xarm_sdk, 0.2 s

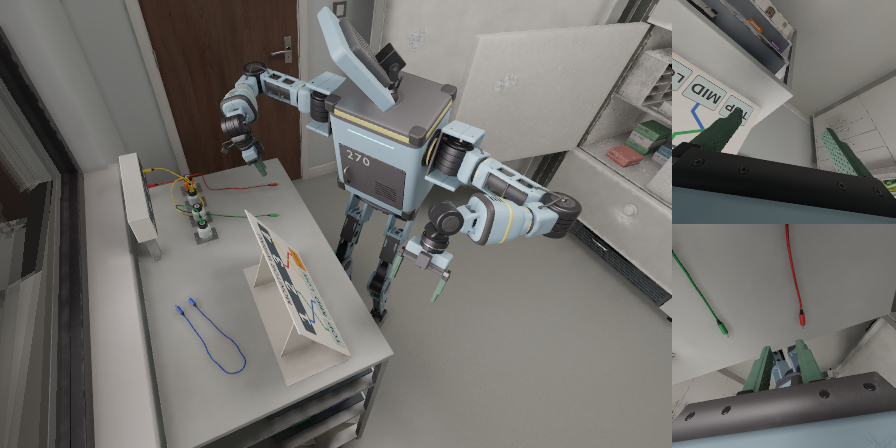R 242 -379 115, -23 30 -93, -69 -72 -6, 32. L 440 339 200, 42 -1 -91, 1 100 -1, 110. Base. Camera 1050 454 1031, -59 -36 -73, -56 83 5
right.set_servo_cartesian([242.3, -379.1, 115.4, -176.5, 21.9, -42.4])
right.set_gripper_position(249)
left.set_servo_cartesian([440.4, 339.2, 199.7, -179.6, 24.9, 179.8])
left.set_gripper_position(850)
base.move(0.0, 0.0, 0.0)

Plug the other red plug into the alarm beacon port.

right.set_servo_cartesian([203.6, -380.8, 93.5, -179.1, 32.1, -44.6])
left.set_servo_cartesian([440.7, 339.3, 199.3, -179.6, 24.9, 179.8])
